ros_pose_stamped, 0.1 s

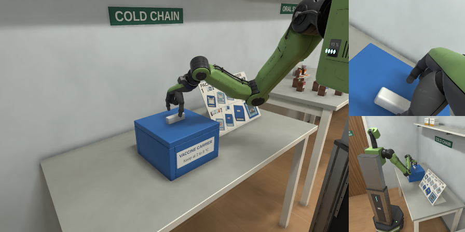R 473 -377 220, 11 0 -99, 51 -86 6, 41, tips 15 8 125, 15 85 126, 6 44 73, -10 41 64. Base. Camera 560 460 548, -9 -92 -39, -99 12 -4
pose: {position: {x: 0.4730, y: -0.3766, z: 0.2198}, orientation: {x: 0.962, y: 0.268, z: 0.054, w: 0.017}}
gripper: {position: 0.0406}
thumb: {thumb_x: 0.0152, thumb_y: 0.0085, thumb_z: 0.1247}
index: {index_x: 0.0152, index_y: 0.0845, index_z: 0.1257}
middle: {middle_x: 0.0060, middle_y: 0.0437, middle_z: 0.0731}
ring: {ring_x: -0.0101, ring_y: 0.0409, ring_z: 0.0643}
base: {forward: 0.0000, left: 0.0000, turn_left: 0.000}

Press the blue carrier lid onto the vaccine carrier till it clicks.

pose: {position: {x: 0.4734, y: -0.3766, z: 0.2679}, orientation: {x: 0.964, y: 0.260, z: 0.047, w: 0.030}}
gripper: {position: 0.0405}
thumb: {thumb_x: 0.0150, thumb_y: 0.0088, thumb_z: 0.1247}
index: {index_x: 0.0152, index_y: 0.0848, index_z: 0.1257}
middle: {middle_x: 0.0060, middle_y: 0.0438, middle_z: 0.0734}
ring: {ring_x: -0.0102, ring_y: 0.0407, ring_z: 0.0655}
